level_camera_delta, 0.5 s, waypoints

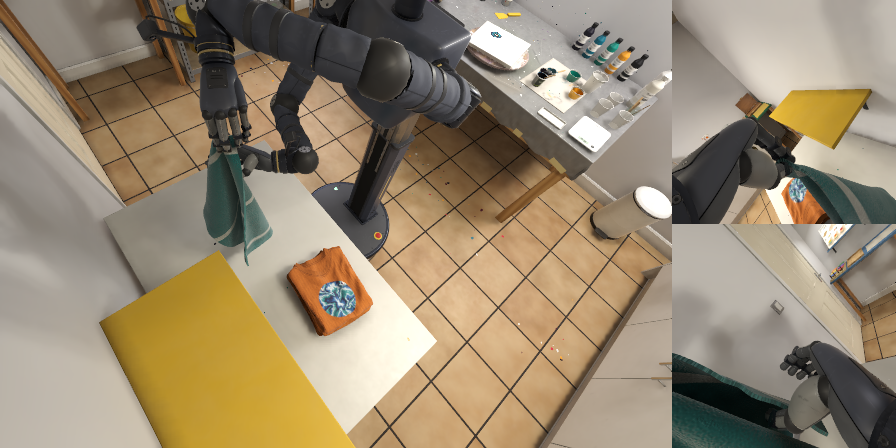R -208 662 461, -72 9 -69, -69 0 72, 58, tips 15 11 124, 21 84 125, 4 84 125, -13 84 122, -28 86 109. L -156 482 402, 6 96 -27, -20 28 94, 0, tips 12 -42 124, 22 -51 126, 6 -52 126, -13 -47 122, -28 -49 110. Base. Camera 1040, 12 89 45, 99 -13 0

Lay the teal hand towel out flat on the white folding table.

R506532511500500500501t500500500i500500500m500500500r500500500 L500500500500500500500t508463479i496523488m499512493r500500500l500500500 B500500500
